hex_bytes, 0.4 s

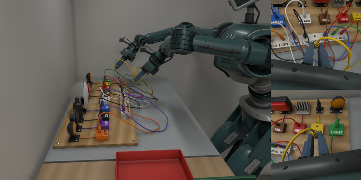R -109 362 1597, -67 71 -23, -33 -1 94, 11. L 6 361 1318, -67 72 19, 27 0 96, 11. Base. Camera 494, 0 30 95, 100 0 0

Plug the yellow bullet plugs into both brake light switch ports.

81C81483D80280E80CFFF81D81183A7E98117ECFF8800800800
